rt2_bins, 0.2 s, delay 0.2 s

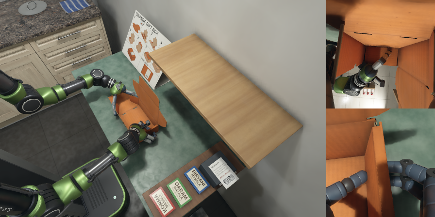R 538 -102 17, 64 -6 -76, -3 -100 5, 21, tips 0 -26 129, 12 12 131, -12 12 131. L 499 97 45, -2 -90 -44, 100 -2 0, 126, tips 0 87 138, 12 -75 146, -12 -78 145. Base. Camera 349 -474 925, 30 44 -85, 83 -55 1

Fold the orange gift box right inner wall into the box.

0 128 128 129 128 128 128 239 128 128 127 128 128 128 128 129 129 128 128 128 128 128 128 0 128 128 128 128 128 128 128 127 129 128 128 128
